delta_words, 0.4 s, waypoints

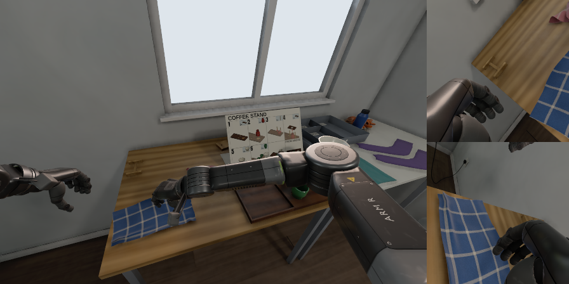R -153 496 335, -11 99 12, -93 -15 35, 45, tips 15 17 124, 21 77 125, 4 76 125, -12 77 122, -28 78 109. L -392 400 296, 0 100 0, -6 0 -100, 44, tips 15 -17 124, 21 -77 126, 4 -76 126, -12 -77 122, -27 -79 109. Base. Camera 1352, 1 55 83, 100 -1 0

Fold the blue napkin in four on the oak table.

R left 37 down 10 away 10 tipnear 3 ccw 25 tipright 6 close 1t500500500r500500500l500500500 L right 0 tipaway 0 open 1t500500500m500500500l500500500 B500500500
